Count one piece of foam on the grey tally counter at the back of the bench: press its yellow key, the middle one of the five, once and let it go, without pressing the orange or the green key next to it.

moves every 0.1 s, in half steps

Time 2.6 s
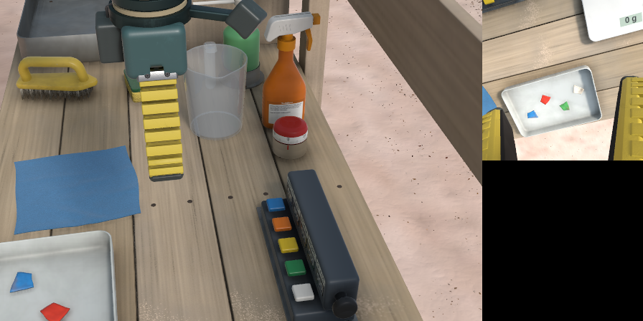C537 R482592382500600500517500401092e442552444

R500500500500500500460
R509504511500500500460
R524512530500500500460
R540522551500500500460
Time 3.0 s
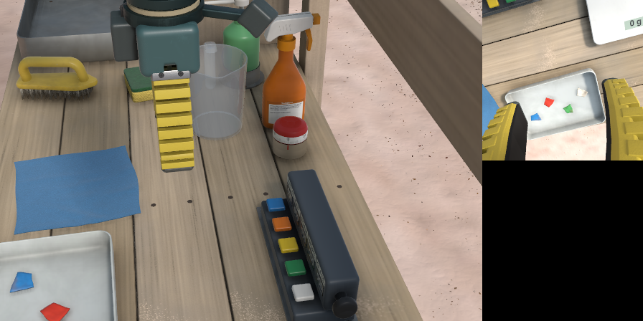C537 R485594387500600500517500401065e442553445

R550532564500500500460
R556538570500500500460
R556542570501500499460
R554546568501502499469
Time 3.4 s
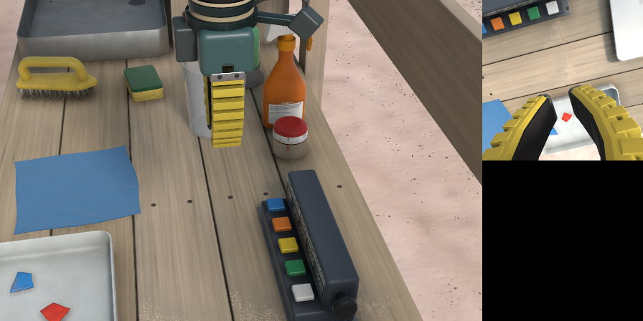C537 R497603402500600500517500401010e441555450

R553550567
R550556564
R548562560
R544570556
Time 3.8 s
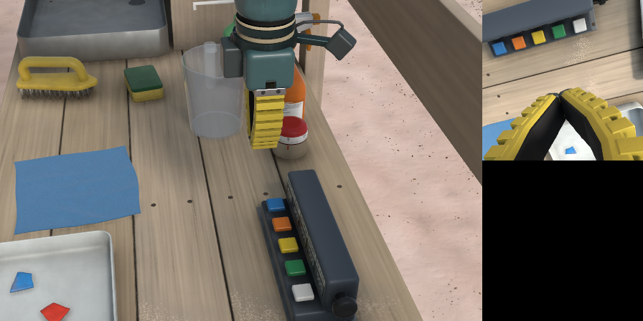C537 R508616416500600500516500401000e443559453

R540574551
R534580542
R530586535
R521590527
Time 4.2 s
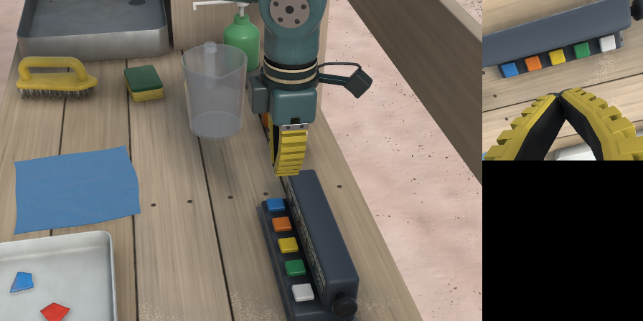C537 R515634425499600500516500401000e447563454

R515588519
R510576509
R504562504
R500538500
